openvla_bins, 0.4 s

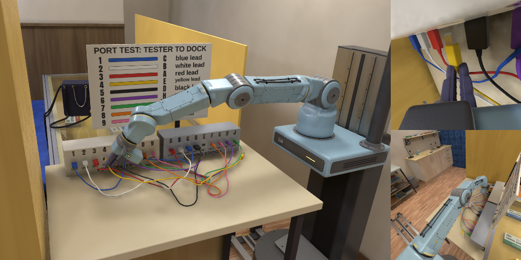R -286 111 1124, -63 72 28, 73 44 53, 5. Base. Camera 599, 5 -93 -38

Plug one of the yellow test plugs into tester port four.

126 130 130 128 128 128 0 128 128 128
